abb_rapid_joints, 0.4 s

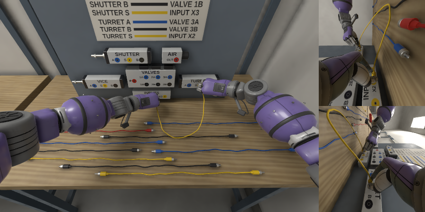R joints 68 37 -37 67 109 -40 -123, 690 -195 121, 83 14 -54, -3 98 21, 0, tips 14 37 124, 17 58 126, 7 45 63, -10 43 56. L joints 90 27 -96 64 36 9 -20, 684 27 52, 82 -13 -55, 2 98 -20, 0, tips 19 -38 123, 16 -58 126, 7 -45 63, -10 -43 56. Torso joints 440. Base. Head 0 45. Camera 161 0 527, 71 0 -70, 0 -100 0
T_ROB_R: MoveAbsJ [67.9,36.9,-37.3,66.8,108.8,-40.0,-123.4], vmax, fine, tool0;
T_ROB_R: g_MoveTo 0.0;
T_ROB_R: Set_thumb [14.0,36.9,123.8];
T_ROB_R: Set_index [16.6,58.0,125.7];
T_ROB_R: Set_middle [6.8,44.6,63.4];
T_ROB_R: Set_ring [-9.9,43.1,55.6];
T_ROB_L: MoveAbsJ [89.9,26.6,-96.3,63.7,35.7,8.5,-19.9], vmax, fine, tool0;
T_ROB_L: g_MoveTo 0.0;
T_ROB_L: Set_thumb [19.3,-37.6,123.3];
T_ROB_L: Set_index [15.6,-58.2,126.2];
T_ROB_L: Set_middle [6.7,-44.9,62.7];
T_ROB_L: Set_ring [-10.2,-42.9,55.9];
Set_torso [440.1];
Set_base [0.0,0.0,0.0];
Set_head [0.0,44.7];

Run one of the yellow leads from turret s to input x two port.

T_ROB_R: MoveAbsJ [69.6,34.9,-36.9,62.6,109.1,-41.3,-125.6], vmax, fine, tool0;
T_ROB_R: Set_thumb [18.6,66.6,109.9];
T_ROB_R: Set_index [21.5,27.7,110.8];
T_ROB_R: Set_middle [6.8,45.6,62.4];
T_ROB_R: Set_ring [-9.9,43.2,56.4];
T_ROB_L: MoveAbsJ [91.9,24.3,-99.7,58.4,36.0,11.5,-17.1], vmax, fine, tool0;
T_ROB_L: Set_thumb [19.3,-64.6,110.3];
T_ROB_L: Set_index [22.6,-25.2,109.2];
T_ROB_L: Set_middle [6.7,-44.8,62.5];
T_ROB_L: Set_ring [-10.2,-42.9,55.8];
Set_base [0.1,0.0,0.0];
